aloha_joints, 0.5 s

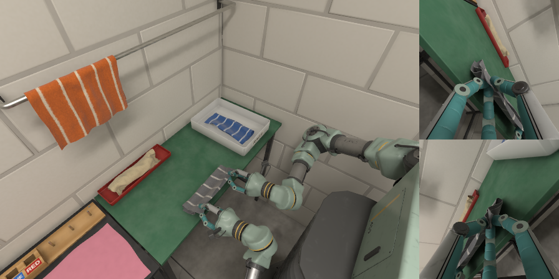R joints 56 31 -102 121 14 -117 -42, 533 -107 866, 97 -1 -26, -26 0 -97, 5, tips 0 -6 147, 10 6 147, -10 8 148. L joints 29 24 -67 119 -5 -96 -80, 534 77 865, 97 -1 -26, 26 0 97, 1, tips 0 10 148, 4 -6 148, -6 -5 148. Torso joints 348. Base. Camera 260 355 1625, 44 -54 -72, -79 -61 -3
[0.499, 0.415, -1.164, 2.082, -0.091, -1.678, -1.403, 0.01, 0.000, 0.010, 0.148, 0.004, -0.006, 0.148, -0.006, -0.005, 0.148, 0.985, 0.537, -1.782, 2.119, 0.249, -2.037, -0.724, 0.03, 0.000, -0.006, 0.147, 0.010, 0.006, 0.147, -0.010, 0.008, 0.148, 0.348, 0.000, 0.000, 0.000]

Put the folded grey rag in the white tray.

[0.580, 0.362, -0.980, 2.169, 0.360, -1.882, -1.557, 0.12, 0.000, -0.010, 0.136, -0.017, 0.010, 0.131, 0.017, 0.010, 0.130, 1.055, 0.533, -1.580, 2.207, 0.653, -2.115, -0.825, 0.08, 0.000, 0.012, 0.137, -0.012, -0.007, 0.133, 0.013, -0.008, 0.132, 0.349, 0.000, 0.000, 0.000]
